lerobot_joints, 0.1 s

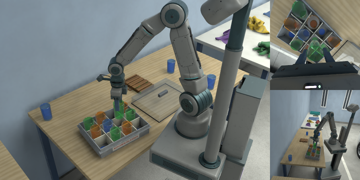R joints 18 17 32 129 -15 37 4, 424 66 174, 0 0 -100, 37 -93 0, 55. Torso joints 599. Base. Camera -216 977 1076, 41 -69 -59, -86 -51 -1
{"j1.pos": 18.4, "j2.pos": 16.9, "j3.pos": 32.4, "j4.pos": 129.3, "j5.pos": -15.3, "j6.pos": 37.3, "j7.pos": 3.5, "grip.pos": 50, "t1.pos": 599.1, "forward.pos": 0.0, "left.pos": 0.0, "turn_left.pos": 0.0}

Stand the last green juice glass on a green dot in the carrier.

{"j1.pos": 17.7, "j2.pos": 18.1, "j3.pos": 31.6, "j4.pos": 129.4, "j5.pos": -16.5, "j6.pos": 36.2, "j7.pos": 4.5, "grip.pos": 43, "t1.pos": 599.1, "forward.pos": 0.0, "left.pos": 0.0, "turn_left.pos": 0.0}
